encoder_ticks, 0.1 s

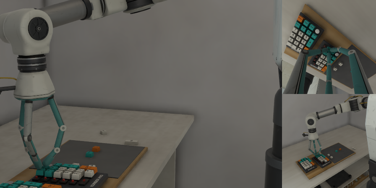R joints 78 17 -96 73 -98 79 -36, 539 21 59, -4 -1 -100, 5 -100 1, 8, tips 0 -10 199, 9 6 199, -9 5 199. Torso joints 395. Base. Camera 138 891 399, 20 -96 -20, -98 -20 1
2932,2242,958,2875,934,2946,1642,8,0,-10,199,9,6,199,-9,5,199,395,0,0,2048

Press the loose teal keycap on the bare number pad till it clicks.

2934,2252,950,2912,907,2925,1669,3,0,-7,198,7,4,197,-5,3,198,395,0,0,2048
